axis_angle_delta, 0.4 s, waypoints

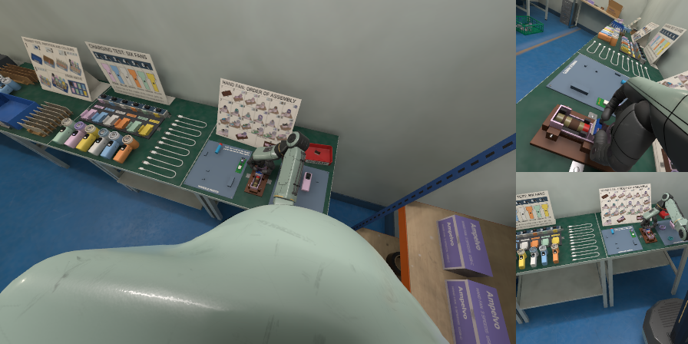R 532 163 859, -18 7 -98, 9 99 5, 11, tips 21 35 129, 23 76 131, 8 54 76, -13 52 67. Base. Head 19 60. Camera 94 21 1649, 47 16 -87, 32 -95 0

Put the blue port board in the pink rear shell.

position: -0.3 -0.1 -0.2; rotation: 0.04 -1.00 0.04 12.2; gripper: 0.0; thumb: 0.0 0.6 -0.3; index: 0.1 -0.7 -0.4; middle: 0.0 0.0 0.1; ring: 0.0 0.0 0.0
base: 0.0 0.0 -0.1
head: -0.2 0.0
